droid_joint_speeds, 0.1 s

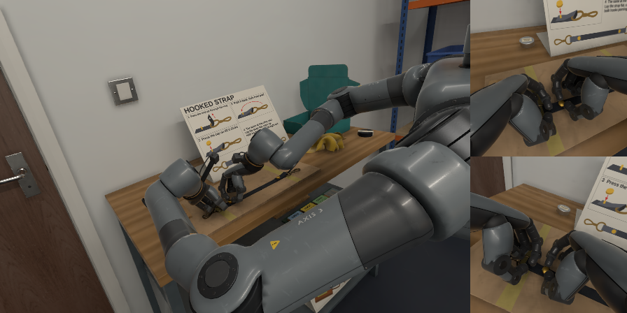R joints 67 38 -80 108 33 -73 119, 575 63 16, 5 36 -93, 95 -31 -7, 1, tips 17 32 108, 25 55 109, 6 45 63, -14 43 57. L joints 43 53 -42 81 -87 61 -165, 573 101 18, -39 -44 -81, -91 34 25, 0, tips 18 -36 107, 25 -57 109, 6 -43 75, -13 -40 67. Torso joints 588. Base. Camera 104 580 456, 59 -71 -39, -80 -58 -14

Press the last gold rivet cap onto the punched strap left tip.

[0.00, 0.00, 0.00, 0.00, 0.00, 0.00, 0.00, 1.00, 0.000, 0.000, 0.000, 0.000, 0.000, 0.000, 0.000, 0.000, 0.000, 0.000, 0.000, 0.000, 0.00, 0.00, 0.00, 0.00, 0.00, 0.00, 0.00, 1.00, 0.000, 0.000, 0.000, 0.000, 0.000, 0.000, 0.000, 0.000, 0.000, 0.000, 0.000, 0.000, 0.000, 0.000, 0.000, 0.00]
